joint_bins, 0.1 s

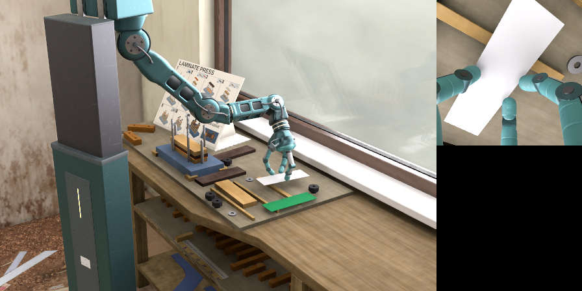R joints 30 38 55 -39 -89 -103, 474 -311 63, -7 4 -100, 34 94 1, 42, tips 0 -47 153, 20 11 152, -16 9 150. Torso joints 708. Base. Camera -1153 -1324 926, 73 58 -37, 62 -78 0

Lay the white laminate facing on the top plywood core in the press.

128 128 125 128 130 129 47 128 128 128 128 128 128 128 128 128 133 128 128 128
